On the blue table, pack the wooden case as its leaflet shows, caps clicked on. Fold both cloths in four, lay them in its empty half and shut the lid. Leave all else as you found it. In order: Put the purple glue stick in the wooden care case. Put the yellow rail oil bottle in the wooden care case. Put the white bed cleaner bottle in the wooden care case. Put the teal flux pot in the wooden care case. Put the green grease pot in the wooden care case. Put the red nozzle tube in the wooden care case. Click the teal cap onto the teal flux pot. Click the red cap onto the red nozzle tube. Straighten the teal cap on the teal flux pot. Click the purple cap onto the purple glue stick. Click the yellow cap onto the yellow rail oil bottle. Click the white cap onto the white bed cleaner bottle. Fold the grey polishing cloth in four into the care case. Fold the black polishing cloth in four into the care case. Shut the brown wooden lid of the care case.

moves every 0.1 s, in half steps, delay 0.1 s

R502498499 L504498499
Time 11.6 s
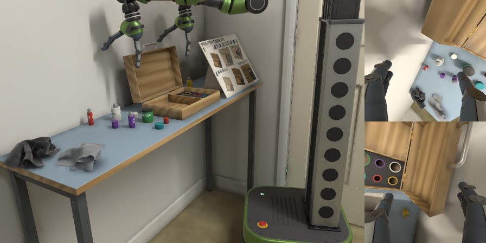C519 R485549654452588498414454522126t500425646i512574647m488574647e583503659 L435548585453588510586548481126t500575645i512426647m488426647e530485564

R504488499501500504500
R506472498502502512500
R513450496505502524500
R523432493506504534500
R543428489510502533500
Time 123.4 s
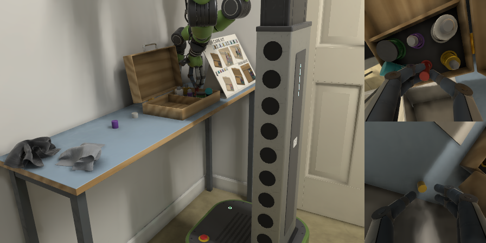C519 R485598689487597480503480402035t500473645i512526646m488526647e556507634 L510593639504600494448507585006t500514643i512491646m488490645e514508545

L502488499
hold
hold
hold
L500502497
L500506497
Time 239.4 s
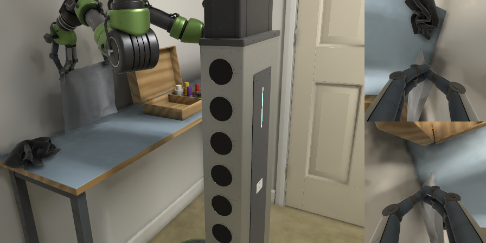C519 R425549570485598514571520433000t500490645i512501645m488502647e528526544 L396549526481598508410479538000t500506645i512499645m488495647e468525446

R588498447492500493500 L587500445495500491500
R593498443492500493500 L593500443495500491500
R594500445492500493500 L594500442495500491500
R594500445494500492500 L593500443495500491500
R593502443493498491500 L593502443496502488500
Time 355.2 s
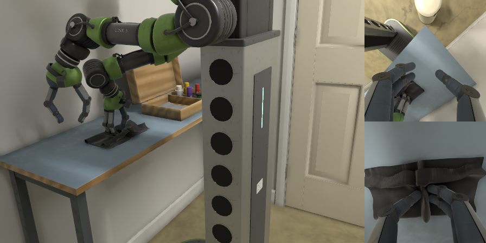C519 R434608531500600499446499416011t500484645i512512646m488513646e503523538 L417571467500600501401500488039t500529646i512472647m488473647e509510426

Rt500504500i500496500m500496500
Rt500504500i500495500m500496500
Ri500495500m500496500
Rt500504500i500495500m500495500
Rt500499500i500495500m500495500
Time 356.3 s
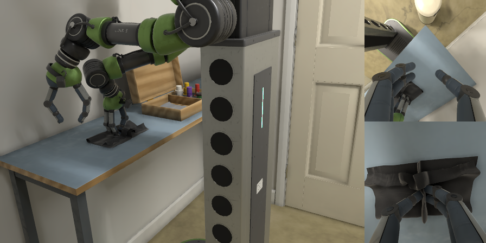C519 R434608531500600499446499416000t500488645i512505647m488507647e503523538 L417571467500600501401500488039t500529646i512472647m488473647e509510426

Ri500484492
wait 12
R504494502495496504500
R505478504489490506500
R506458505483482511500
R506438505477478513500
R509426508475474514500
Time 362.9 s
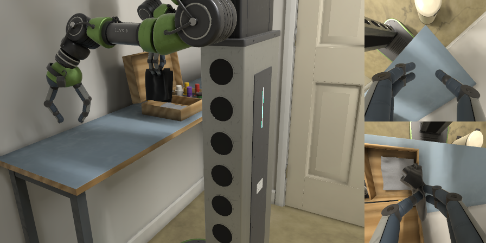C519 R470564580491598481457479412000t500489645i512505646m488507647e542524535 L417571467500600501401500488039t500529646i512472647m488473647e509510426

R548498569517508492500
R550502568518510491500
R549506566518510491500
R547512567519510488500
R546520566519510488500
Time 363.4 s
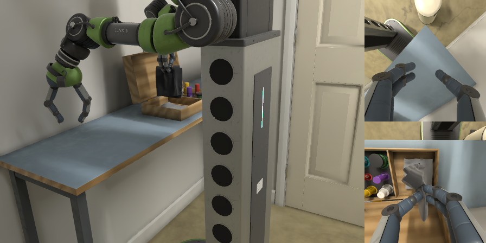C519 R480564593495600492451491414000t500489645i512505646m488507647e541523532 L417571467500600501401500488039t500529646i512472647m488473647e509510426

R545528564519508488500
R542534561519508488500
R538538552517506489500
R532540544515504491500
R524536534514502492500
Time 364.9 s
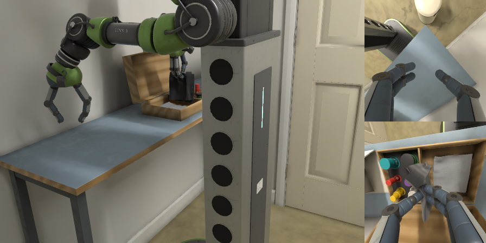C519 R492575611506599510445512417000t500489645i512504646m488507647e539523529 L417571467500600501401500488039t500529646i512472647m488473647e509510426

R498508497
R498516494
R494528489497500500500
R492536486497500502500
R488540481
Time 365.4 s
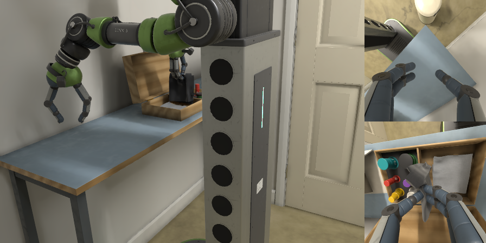C519 R491577610507599510445512417000t500489645i512504646m488507647e539523529 L417571467500600501401500488039t500529646i512472647m488473647e509510426

R486542478497500502500
R484538472
R482538471497500502500
R481536469
R481536469
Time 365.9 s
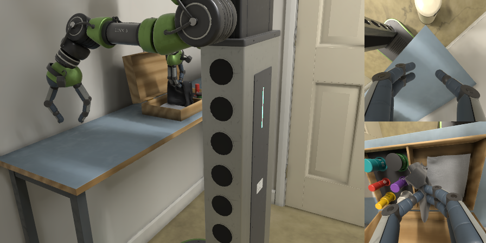C519 R489584606505600508445510417000t500489645i512504646m488507647e540523530 L417571467500600501401500488039t500529646i512472647m488473647e509510426

R480534468497500502500
R480536468
R480536468
R478536469497500502500
R479534470
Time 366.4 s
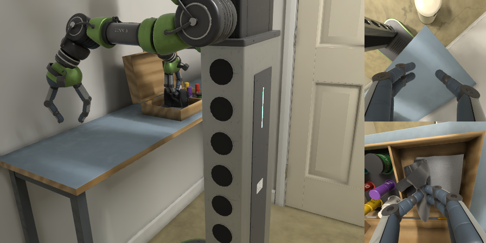C519 R485591600504600506445508417000t500489645i512505646m488507647e541523532 L417571467500600501401500488039t500529646i512472647m488473647e509510426

R479536470497500502500
R481536469497500502500
R481536469496500501500
R482532471496500501500
R485530474497500502500
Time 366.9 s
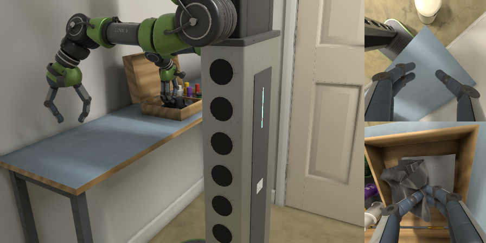C519 R481598594503600505445506417000t500489645i512505646m488507647e541524534 L417571467500600501401500488039t500529646i512472647m488473647e509510426

R487524477497500502500
R489518483
hold
R496506495
hold
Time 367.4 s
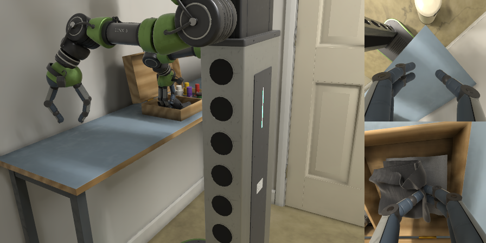C519 R478603590502600503445504417000t500489645i512505646m488507647e541524536 L417571467500600501401500488039t500529646i512472647m488473647e509510426

hold
hold
hold
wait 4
R499498498505498496500
R498496497511498494500
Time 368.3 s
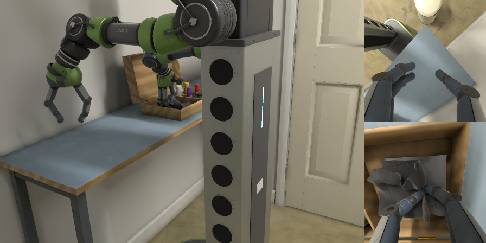C519 R478603590502600503445504417000t500489645i512505646m488507647e541524536 L417571467500600501401500488039t500529646i512472647m488473647e509510426

R495494494520498490500
R497492492527496486500
R495490491533496484500
R495488491535496483500
R494488489535496483500
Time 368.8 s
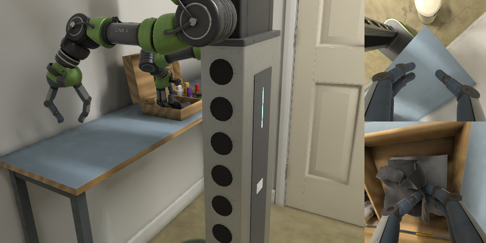C519 R477602589510598518448520417000t500489645i512504646m488507647e541524538 L417571467500600501401500488039t500529646i512472647m488473647e509510426

R494488489533496484500
R493488491533494484500 L500500500
R494488492533494484500
R495490491532496483500
R497492492529496485500
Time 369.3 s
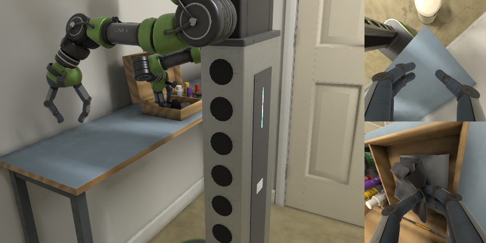C519 R476599588519590539454544423000t500489645i512504646m488507647e538525543 L417571467500600501401500488039t500529646i512472647m488473647e509510426

R497492492523498487500
R498494494517498489500
R498496497511498494500
R499498498
hold
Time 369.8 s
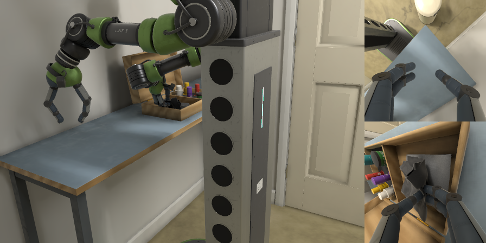C519 R476598587524582551459557429000t500489645i512504646m488506646e533525544 L417571467500600501401500488039t500529646i512472647m488473647e509510426

hold
Rt500503498i500504500m500502500
Rt500488501
Ri500503500m500501500
Rt500487501
Rt500486500
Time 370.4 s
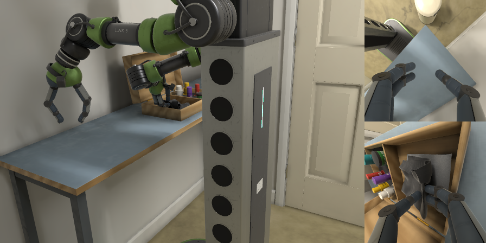C519 R476598587524582552459557429009t500481645i512508646m488508646e533525544 L417571467500600501401500488039t500529646i512472647m488473647e509510426

Rt500486500
Rt500489500
hold
hold
hold
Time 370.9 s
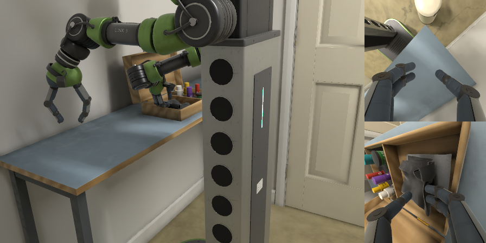C519 R476598587524582552459557429027t500464646i512508646m488508646e533525544 L417571467500600501401500488039t500529646i512472647m488473647e509510426

R500492497497502502500
R499484498492502503500
R499476498486504505500
R500472500481506508500
R504472505477506510500
R507474509474506512500
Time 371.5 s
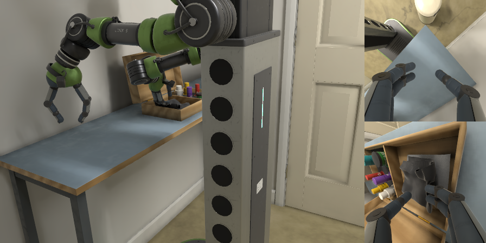C519 R476595587523585547456552427027t500463646i512508646m488508646e535525544 L417571467500600501401500488039t500529646i512472647m488473647e509510426

R509480515471504515500
R512482519471504515500
R513486520469504516500
R513486520472504516500
R512488519474504515500
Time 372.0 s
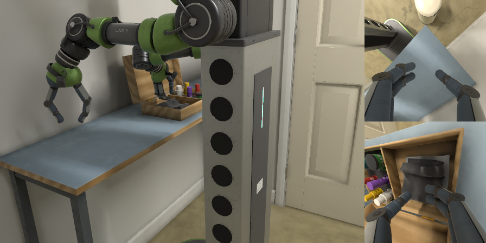C519 R477592589517594529450533420027t500463646i512508646m488508646e541524541 L417571467500600501401500488039t500529646i512472647m488473647e509510426

R512490519475504514500
R509490515480502510500
R509492511486502508500
R505496506491500505500
hold
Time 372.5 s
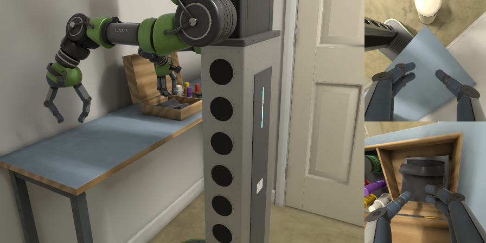C519 R479590592509599513446516417027t500463646i512508646m488508646e543524536 L417571467500600501401500488039t500529646i512472647m488473647e509510426

R501500502498500501500
hold
hold
B496500500
B484500500
B468500500
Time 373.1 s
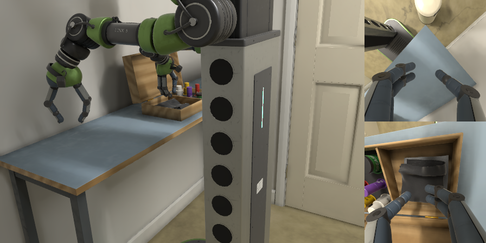C519 R479590592508599511446514417027t500463646i512508646m488508646e543524536 L417572467500600501401500488039t500529646i512472647m488473647e509510426

B454500500
B448500500
B450500500
B461500500
B477500500
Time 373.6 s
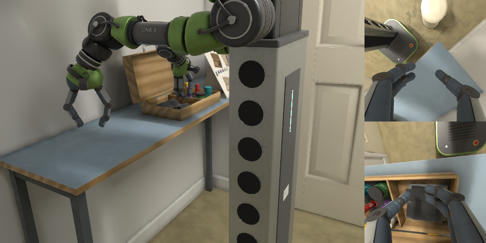C519 R499589580507599512446514417027t500463646i512508646m488508646e562523524 L437571454499600501401500488039t500529646i512472647m488473647e528509413

hold
hold
hold
hold
hold
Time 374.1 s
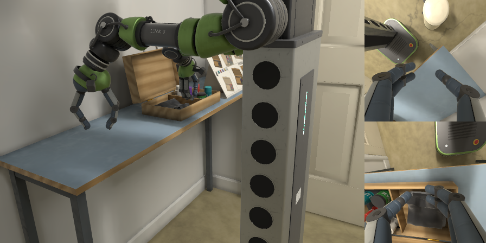C519 R501590578508599511446514417027t500463646i512508646m488508646e565524521 L439572453500600500401500488039t500529646i512472647m488473647e531510411

hold
hold
hold
hold
hold
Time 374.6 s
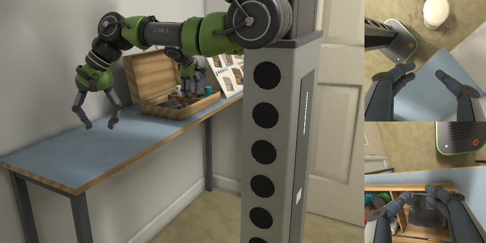C519 R503590577507599512446514417027t500463646i512508646m488508646e566524521 L441571452500600501401500488039t500529646i512472647m488473647e532510411

hold
hold
R503498498
hold
R498496501501502502500t500506500i500521500m500521500
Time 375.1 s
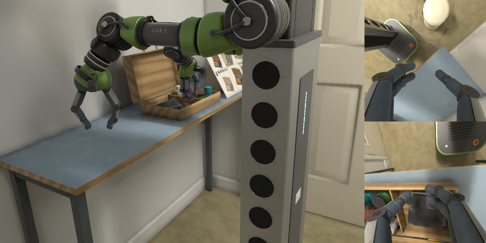C519 R502590577508599511446514417027t500463646i512508646m488508646e566524521 L440571452500600501401500488039t500529646i512472647m488473647e532510411

R495492506502506506500
R490484513504514512500
R485476519506520521500m500508500
R480468526506528528500t500501500
R478464530507534532500
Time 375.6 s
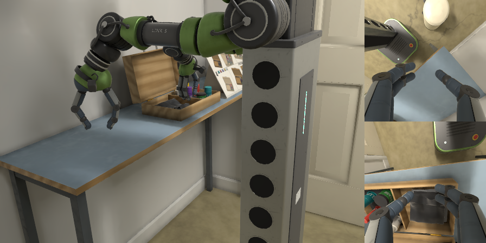C519 R501588579503599513441512420042t500469646i512528647m488528647e566524520 L440571452500600501401500488039t500529646i512472647m488473647e532510411

R475460532507540535500
R474460535504544538500
R474460535503548540500
R475462537499550541500
R478462537498554542500
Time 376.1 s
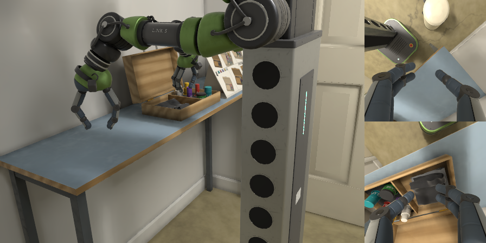C519 R496581585485597518421499439042t500469646i512529646m488529647e564524519 L440571452500600501401500488039t500529646i512472647m488473647e532510411

R479464539496556544500
R478466540493558546500
R479468542492560549500
R482468542489562551500
R483470543486564554500
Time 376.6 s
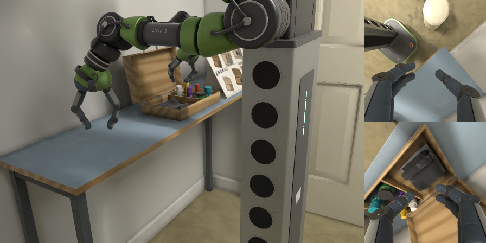C519 R491574593465590525408472471042t500469646i512529646m488529647e560524518 L440571452500600501401500488039t500529646i512472647m488473647e532510411

R485470542483564556500
R483470543480564556500
R485472542476564557500
R485472542472564555500
R485470539466562554500
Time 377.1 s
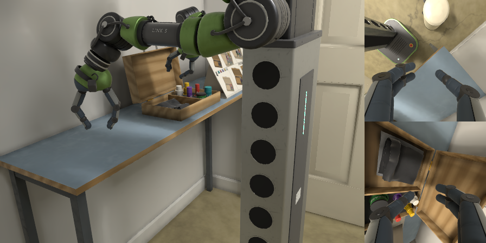C519 R487568601446577535422439514042t500469646i512529646m488529647e557525517 L440571452500600501401500488039t500529646i512472647m488473647e532510411

R485470537461562551500
R486468534456562547500
R485464532452562542500
R484462528447560539500
R485458527443560534500
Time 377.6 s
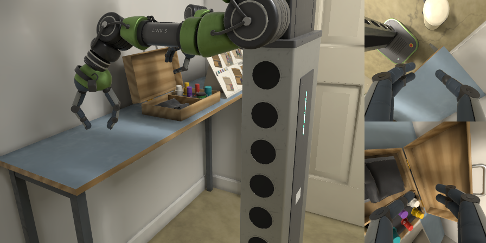C519 R484562608439567541459428557042t500469646i512529646m488529647e552525521 L440571452500600501401500488039t500529646i512472647m488473647e532510411

R486456524439560532500
R487452523439562529500
R488450520438564528500
R488448520440564527500
R489448519440566524500
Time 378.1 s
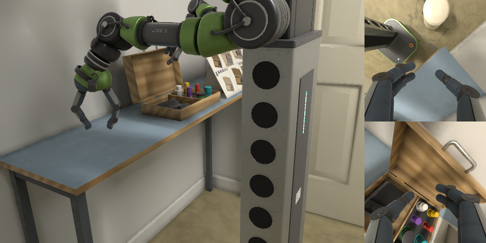C519 R481554613440570539503453588042t500469646i512529646m488529647e547526529 L440571452500600501401500488039t500529646i512472647m488473647e532510411

R488448517440566521500
R488448517440568521500
R488448517442568520500
R488450517444568519500
R487454515447568516500
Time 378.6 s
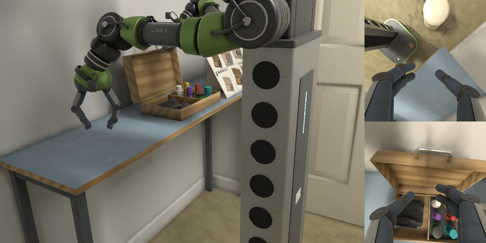C519 R479544617447577536548493587042t500469646i512529646m488529647e545526535 L440571452500600501401500488039t500529646i512472647m488473647e532510411

R487458515448568515500
R487460515450568514500
R485464517453566511500
R484470518456566512500
R481476518457566510500
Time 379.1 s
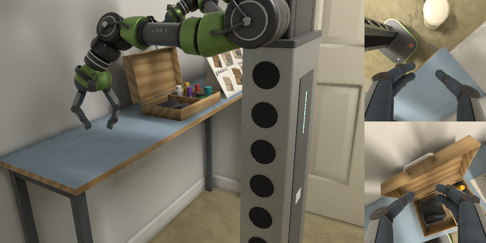C519 R476537620454584530580524555042t500469646i512529646m488529647e544525538 L440571452500600501401500488039t500529646i512472647m488473647e532510411

R481482518460564511500
R480484520463562508500
R479486522466560506500
R477488523468558505500
R474488522470556503500
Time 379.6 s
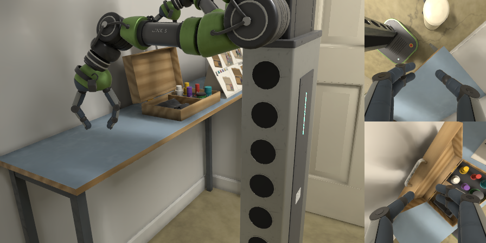C519 R473533624461589525592537510042t500469646i512529646m488529647e543525540 L440571452500600501401500488039t500529646i512472647m488473647e532510411

R473490524473552501500
R471490525476550501500
R473492524479546499500
R472494522480542498500
R475494520482536496500
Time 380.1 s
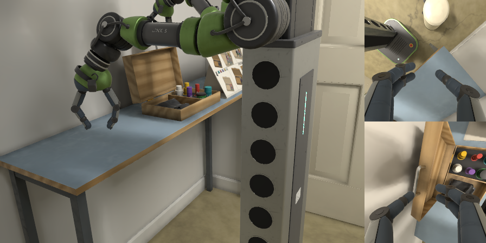C519 R468532629469593520588536471042t500469646i512529646m488529647e539524545 L440571452500600501401500488039t500529646i512472647m488473647e532510411

R476496518485530497500
R481496515488524497500
R484496512492518496500
R491498507496512498500
hold
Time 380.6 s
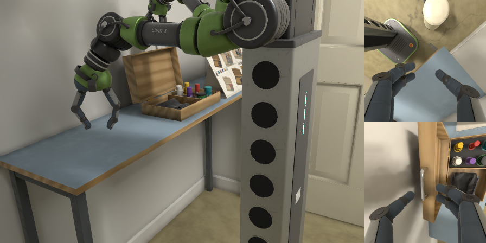C519 R463531633475595516581530450042t500469646i512529646m488529647e534522550 L440571452500600501401500488039t500529646i512472647m488473647e532510411

hold
R502498499
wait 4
R503498498
hold
hold
R502500499496500501500t500505500i500495500m500495500
R500504500493500501500
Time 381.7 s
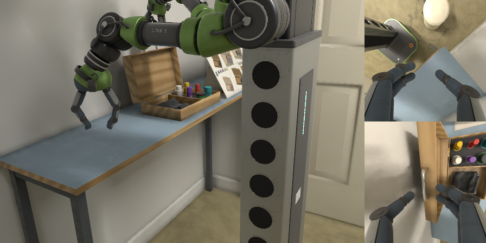C519 R463531633475596516580530448042t500470646i512529646m488529647e533522551 L440571452500600501401500488039t500529646i512472647m488473647e532510411

R497510502488498501500t500505500i500495500m500495500
R494516505484498502500t500505500i500495500m500495500
R492520506482498504500t500502500i500499500m500498500
R493522508480498503500t500509497i500494498m500493498
R492524506482498504500t500504499i500498499m500497499
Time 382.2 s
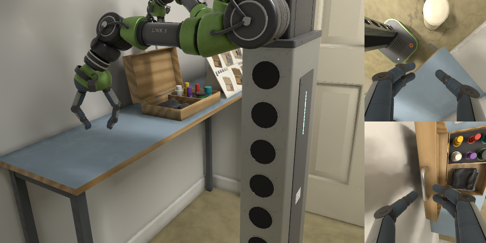C519 R461534634474596508580526446028t500477646i512522646m488522647e532521554 L440571452500600501401500488039t500529646i512472647m488473647e532510411

R494526505484498502500t500510497i500492498m500492498
R491528502491498502500t500500501i500500501m500499500
R493528501t500496501m500502501
R493528498t500494502
R495528496m500503501
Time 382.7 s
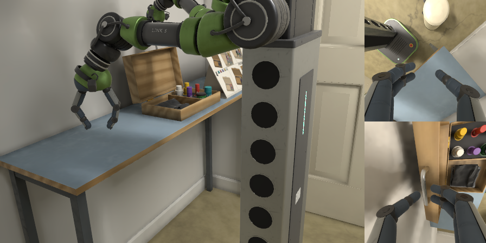C519 R460539635473596500581522445021t500481645i512519646m488518646e531520557 L440571452500600501401500488039t500529646i512472647m488473647e532510411

R495522496
R496516498
hold
R499504498
hold
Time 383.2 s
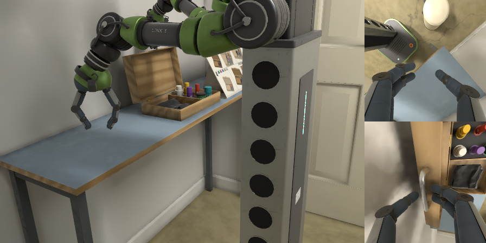C519 R459543635473596500581522445024t500479645i512520646m488520646e531520556 L440571452500600501401500488039t500529646i512472647m488473647e532510411

hold
hold
Rt500504500i500497500m500496500
Rt500505500i500496500
Rt500505500i500496500m500495500
Rt500505500i500496500m500495500
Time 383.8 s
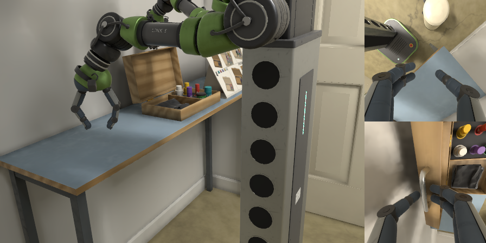C519 R458544635473596500581522445017t500482645i512517646m488517646e531521556 L440571452500600501401500488039t500529646i512472647m488473647e532510411

Rt500505500i500496500m500495500
Rt500505500i500496500m500495500
Rt500505500i500496500m500495500
Rt500501500i500496500m500495500
Rt500499500i500496500m500495500
